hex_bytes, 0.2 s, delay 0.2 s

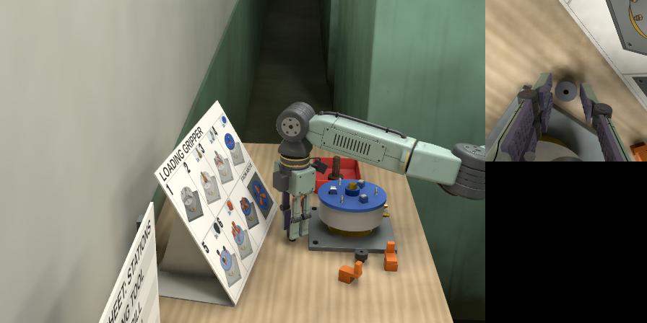R 111 758 1370, 0 100 -1, -55 0 83, 33. Base. Camera 1656, 0 40 92, 100 0 0

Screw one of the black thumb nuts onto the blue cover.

800800800800800800DCD800800800
